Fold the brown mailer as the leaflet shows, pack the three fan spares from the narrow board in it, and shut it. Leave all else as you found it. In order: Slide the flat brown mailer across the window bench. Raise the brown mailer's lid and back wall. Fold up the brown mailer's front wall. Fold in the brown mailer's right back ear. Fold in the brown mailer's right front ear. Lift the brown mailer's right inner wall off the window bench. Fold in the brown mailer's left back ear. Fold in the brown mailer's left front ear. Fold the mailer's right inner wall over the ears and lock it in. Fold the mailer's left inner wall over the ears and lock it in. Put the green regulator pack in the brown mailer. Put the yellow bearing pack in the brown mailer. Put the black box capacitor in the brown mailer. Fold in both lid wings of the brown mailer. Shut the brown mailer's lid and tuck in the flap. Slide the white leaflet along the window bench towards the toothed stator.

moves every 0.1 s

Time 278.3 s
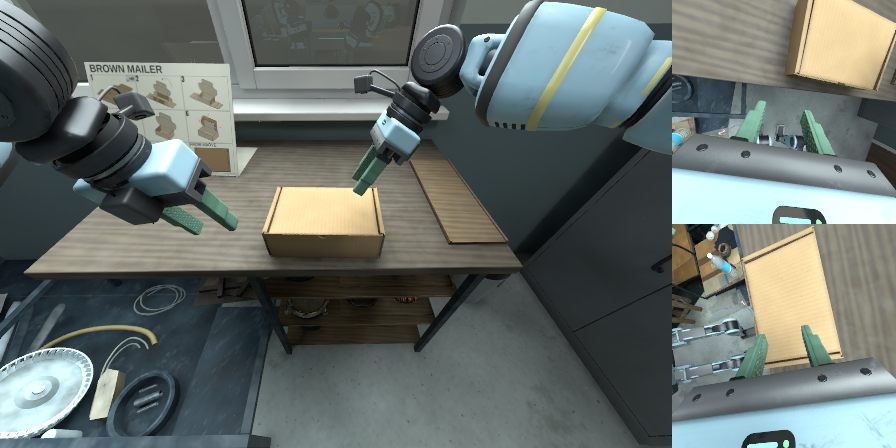C545 R509562341450586487502516599050e585516291 L453558310523594525597478493050e372532270 E500545

R548483474e550496477
R547483475e547502476
R540486479e536501479
R528490485
R514495492
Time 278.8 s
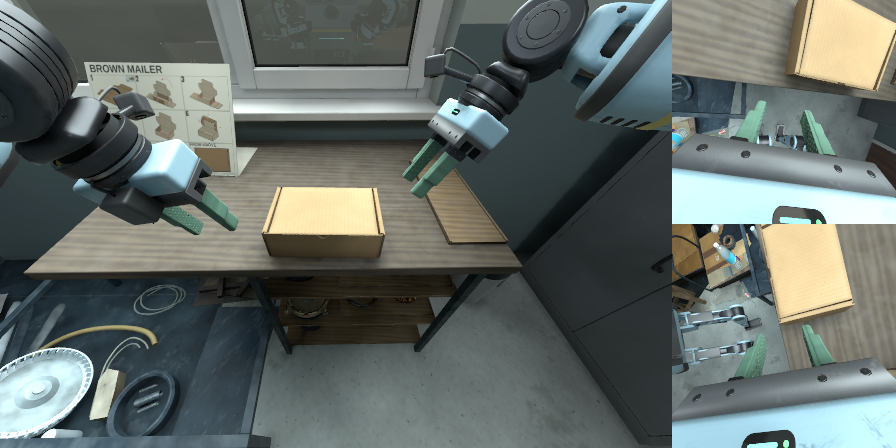C545 R529555330450586488502516599050e606515280 L453559310523594525597478493050e372532270 E500545

hold
hold
hold
R500500500
B501499505
B502498514
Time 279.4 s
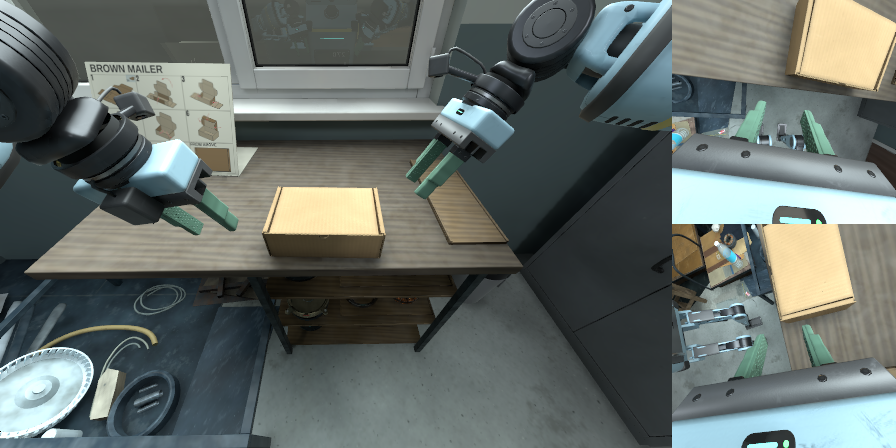C545 R529555330450586487502516599050e607515279 L453559310523594525597478493050e372533270 E500545

B503496525
B504495534
B505493544
B507492552
B508491559
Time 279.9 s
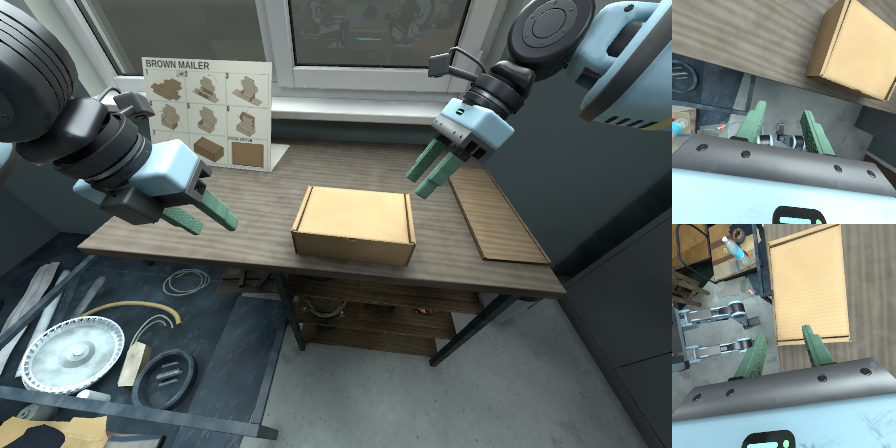C545 R529555330450586487502516599050e607515279 L453559310523594525597478493050e372533270 E500545

B508490566
B509489572
B510489576
B510489578
B510488580
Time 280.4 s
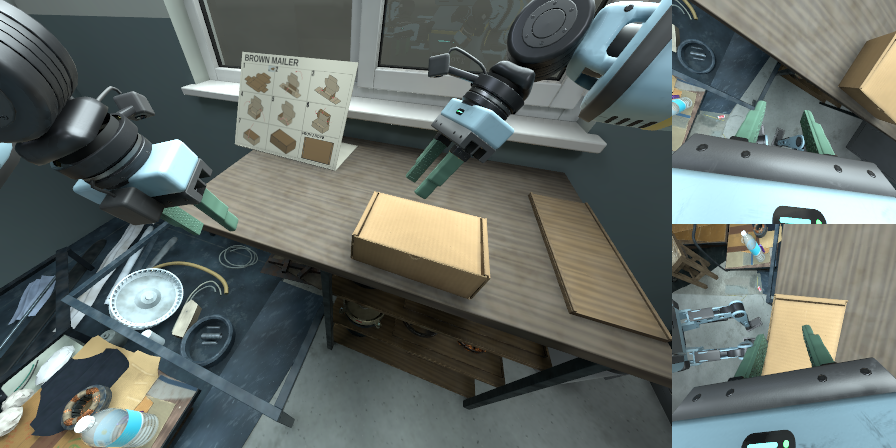C545 R529555330450586487502516599050e607515279 L453559310523594525597478493050e372532270 E500545

B511488581
B511488580
B510489577
B509489573
B509490569
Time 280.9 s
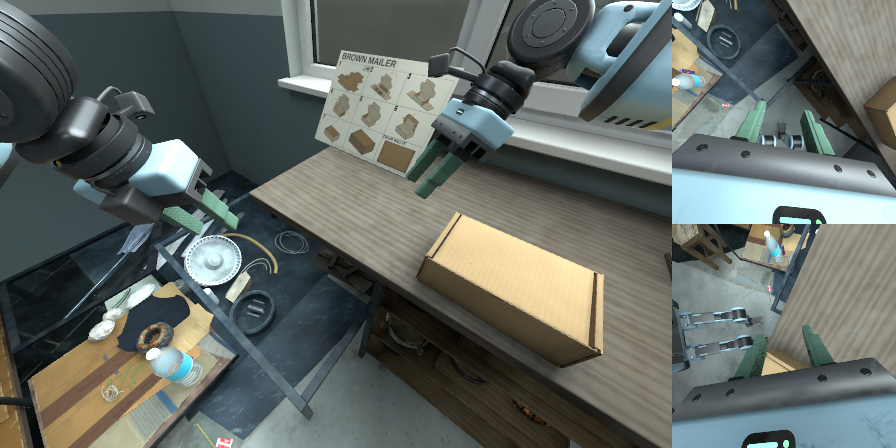C545 R529555330450586487502516599050e607515279 L453559310523594525597478493050e372532270 E500545

B508491563
B507492556
B506493548
B505494539
B504495530
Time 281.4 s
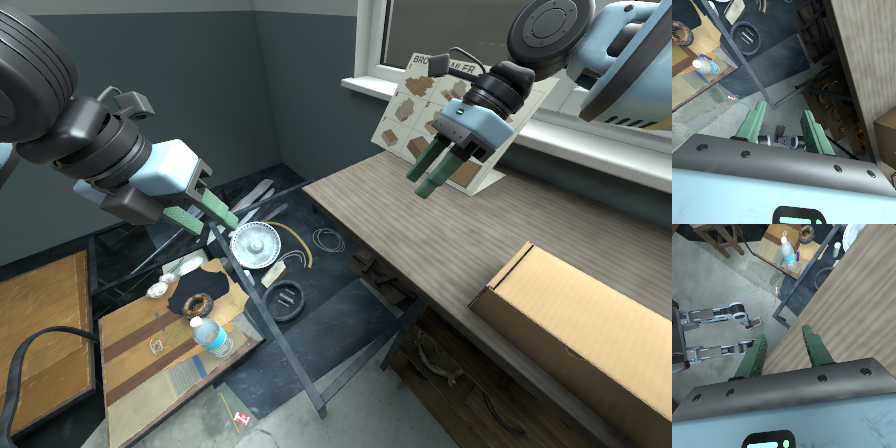C545 R529555330450586487502516599050e607515279 L453559310523594525597478493050e372533270 E500545

B502497520
B501498510
hold
hold
hold
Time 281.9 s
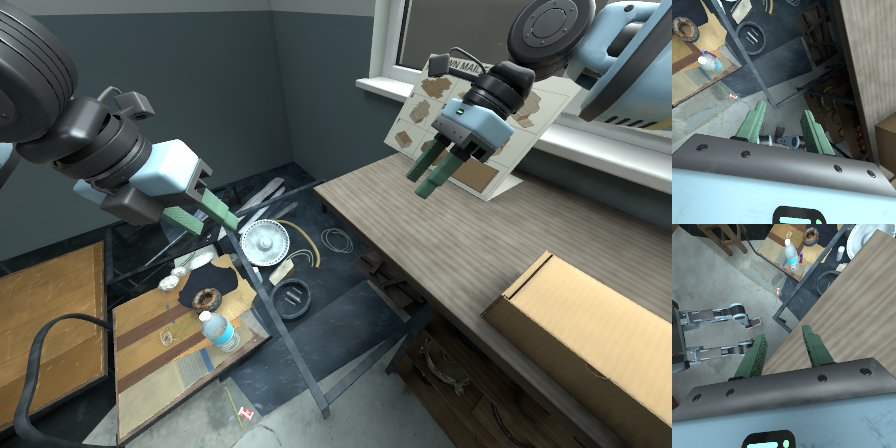C545 R529555330450586487502516599050e607515279 L453559310523594525597478493050e372533270 E500545

hold
R511500503500505503494
R525500506500510506500
R539501509501515509500
R546500511501518511500e535515471
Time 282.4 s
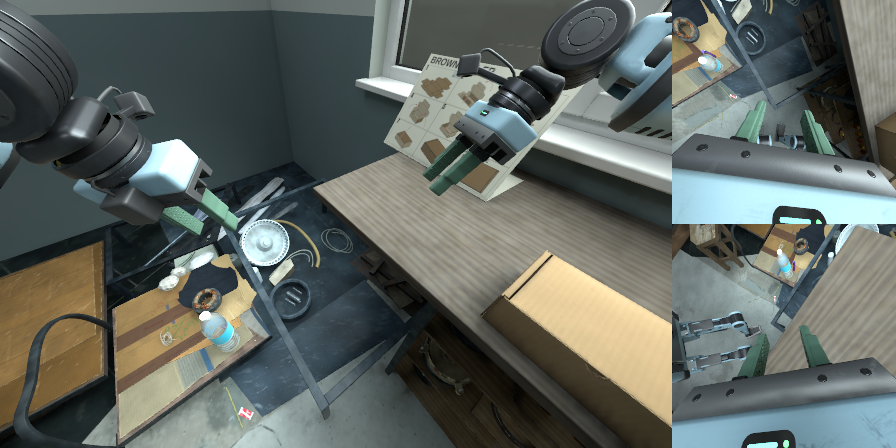C545 R539555332442582495514516598044e616519273 L453559310523594525597478493050e372532270 E500545

R550500513500519513500e534515467
R550500513501520513500e530516468
R550501513501520512500e527517467
R551500513501520512500e522515470
R551500514500520512500
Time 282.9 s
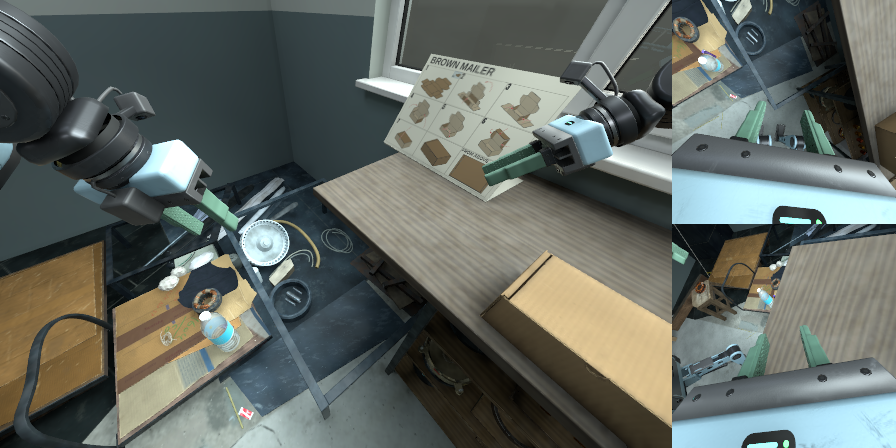C545 R566555340428566520544522587044e632527256 L453559310523594525597478493050e372533270 E500545

R551502516500520512500
R550505520501519512500
R549508523501519512500
R546511527501518511500
R543515530501517510500
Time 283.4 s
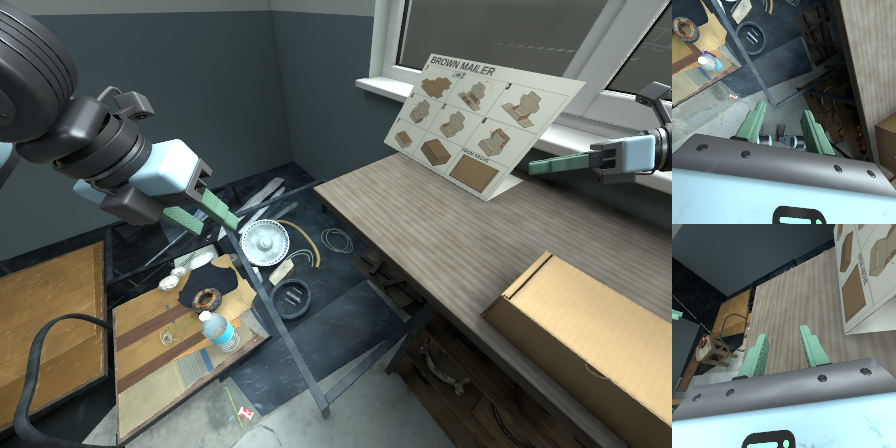C545 R590558349426551545565533569044e637535248 L453559310523594525597478493050e372532270 E500545

R539518534501515509500
R537520536501515509500e492517518
R536520536501515509500e490523521
R534521533500514508500e488523523
R521514521500509505500e491516515
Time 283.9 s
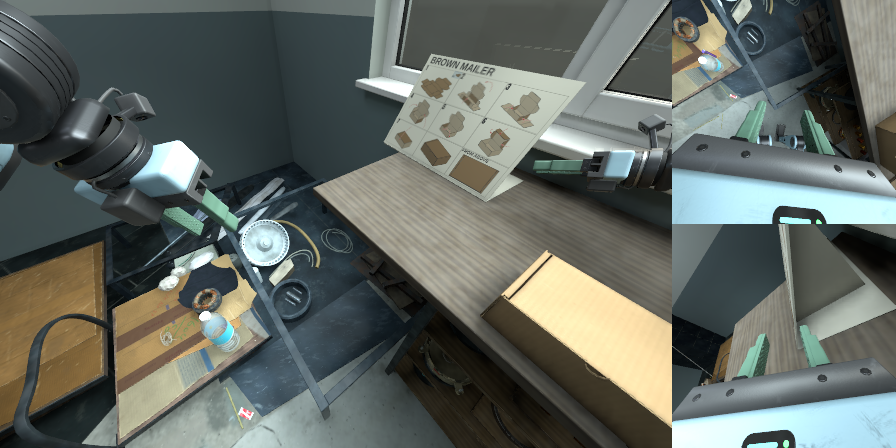C545 R613569369435537566575545548044e632544257 L453559310523594525597478493050e372533270 E500545

hold
hold
hold
hold
R491505510500500500496
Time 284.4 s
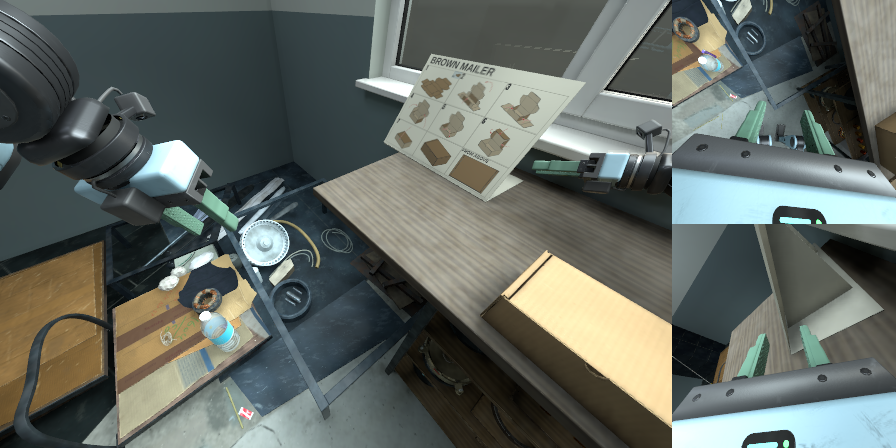C545 R614570371437536568576546546044e631546258 L453559310523594525597478493050e372533270 E500545

R483509519e487512518
R480511521e485515520
R484510517500500500492e487512517
R487507514e488509514
R489506512e488509512
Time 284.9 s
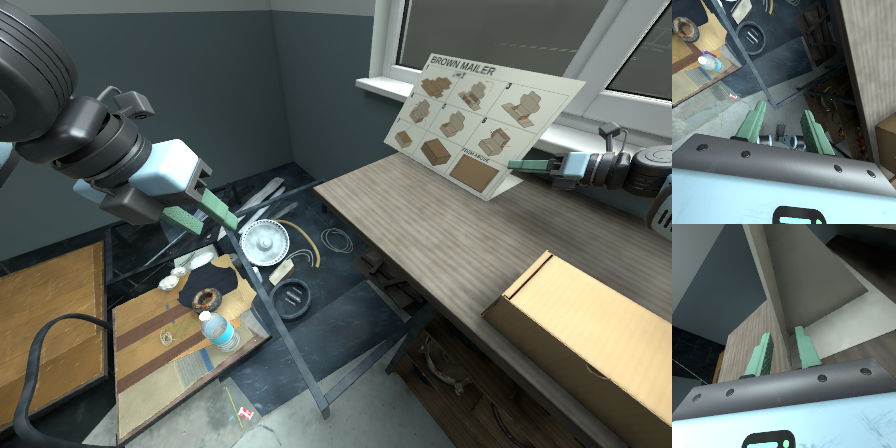C545 R606575380436536568576546546032e624552267 L453559310523594525597478493050e372532270 E500545

R493504508
hold
hold
R501499499500500500468
hold
